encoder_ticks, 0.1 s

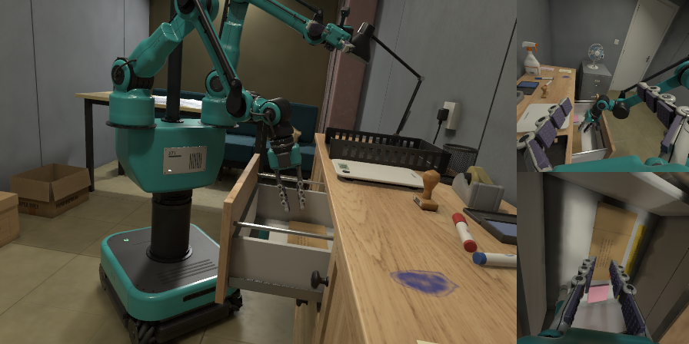R joints -19 51 143 8 74 63, 629 68 690, 22 22 -95, 67 67 31, 28. L joints 40 7 113 81 101 114, 495 245 1151, 48 -87 -15, -76 -49 43, 116. Torso joints 24. Camera 1246 -583 1020, -74 61 -27, 61 78 11
1829,2625,3670,2139,2885,2765,28,2505,2130,3337,2971,3199,3347,116,24

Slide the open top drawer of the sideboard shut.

1847,2512,3615,2162,2856,2741,12,2504,2130,3337,2970,3198,3347,116,24
